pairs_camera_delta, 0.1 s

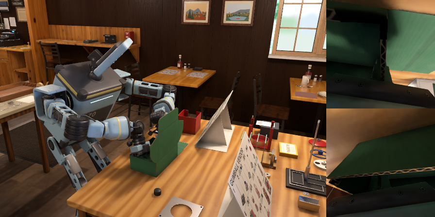R -87 298 1336, 26 96 -1, 52 -13 85, 5. L 44 245 1505, 35 93 7, 57 -27 77, 3. Base. Camera 759, 1 -94 -34

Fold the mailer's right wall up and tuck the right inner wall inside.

R: position x=-4 y=-32 z=-5 rotation rx=-0.4 ry=+1.1 rz=-1.1 grip=+2 | L: position x=+1 y=+8 z=+5 rotation rx=+0.4 ry=-0.1 rz=-0.1 grip=+1 | base forward=+0 left=+0 turn_left=+0.0
